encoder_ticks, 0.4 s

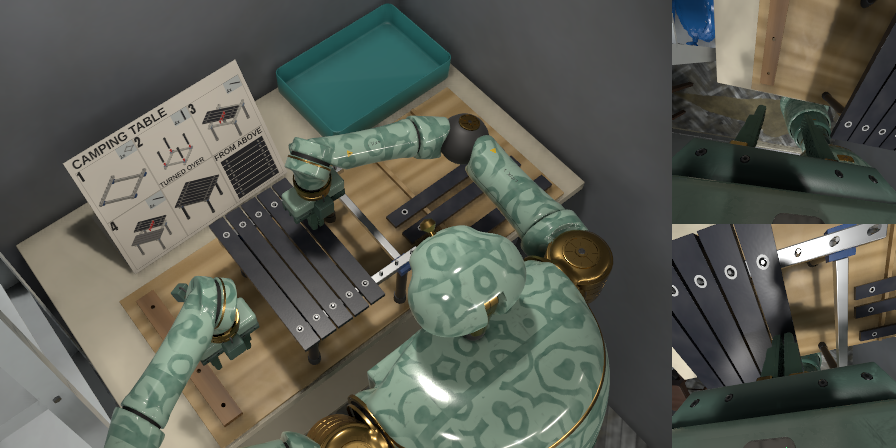R joints 95 13 -78 86 -137 125 32, 488 -19 220, 0 1 -100, -4 -100 -1, 4. L joints 129 66 -108 132 -108 109 28, 353 268 259, 0 -1 -100, -2 -100 1, 50. Torso joints 325. Base. Camera -177 406 1557, 41 -29 -86, -62 -78 -3
3128,2194,1155,3030,493,3468,2409,4,3521,2799,820,3548,818,3292,2362,50,325,0,0,2048

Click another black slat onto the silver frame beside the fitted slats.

3086,2205,1165,3084,462,3474,2442,7,3519,2798,818,3546,816,3290,2362,50,326,0,0,2048
